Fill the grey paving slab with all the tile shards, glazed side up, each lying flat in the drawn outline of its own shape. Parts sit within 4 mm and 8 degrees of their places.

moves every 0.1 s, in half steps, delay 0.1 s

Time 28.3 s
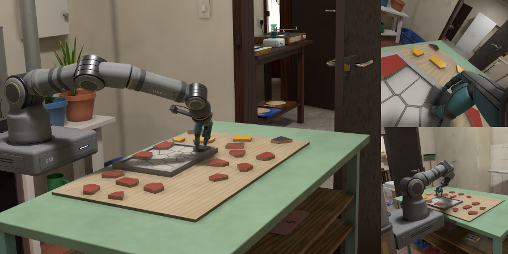C514 R504637718483598511550498587026t513513605i513566606m505538552e427570679

R499458551497554495500t500488500i500512500m500499507
R496474577492580493500m500500505
R491492592490598494500m500501504
R484500596490604494500
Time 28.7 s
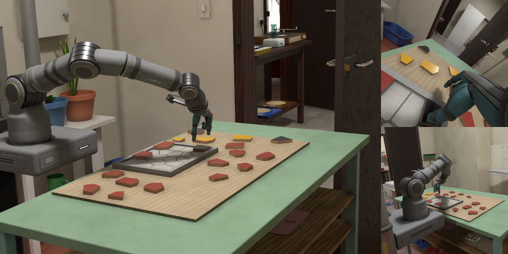C514 R505630724488598513568499574044t513500605i512579606m505536559e423559679

R479500584492598491500m500500502
R476494571492588491500
R476490560492578493500e447442689
R473486557493572495500e440468685
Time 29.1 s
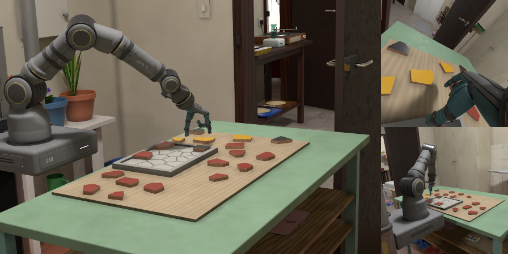C514 R502632738496599510595501530046t513499605i513580606m505537562e418541702

R468488558493572495500e431492683
R460488562491578496500
R451496566489586498500
R438510573487594499500
